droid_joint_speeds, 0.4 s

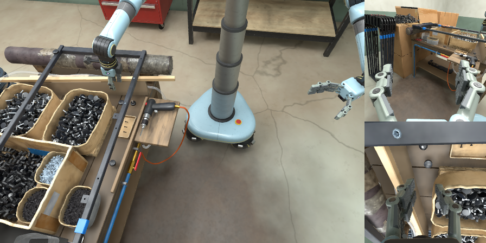R joints 5 29 79 19 -88 -98, 373 -491 163, -7 -17 -98, 100 5 -8, 38. L joints -3 33 62 -47 70 -114, 428 340 269, 59 -80 -7, -80 -60 4, 104. Torso joints 657. Camera 990 3 938, -51 -16 -84, -21 98 -6

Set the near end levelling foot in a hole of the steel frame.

[0.17, -0.21, -0.69, -0.20, 0.52, -0.15, 0.63, 0.00, 0.00, 0.00, 0.00, 0.00, 0.00, 0.00, 0.000]
